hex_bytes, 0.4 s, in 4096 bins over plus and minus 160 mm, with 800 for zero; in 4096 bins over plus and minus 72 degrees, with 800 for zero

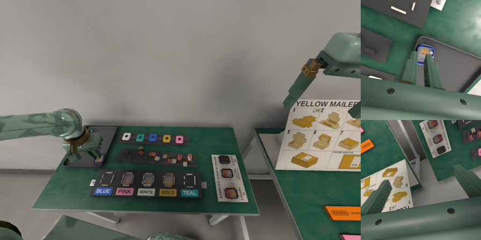R 282 185 206, 0 100 0, -98 0 22, 110. L -349 523 280, 1 100 0, -99 1 -12, 12. Base. Camera 584, 0 74 68, 100 0 0

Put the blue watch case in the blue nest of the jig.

80080080080080080000077691A8957FB7F87E9E30800800800
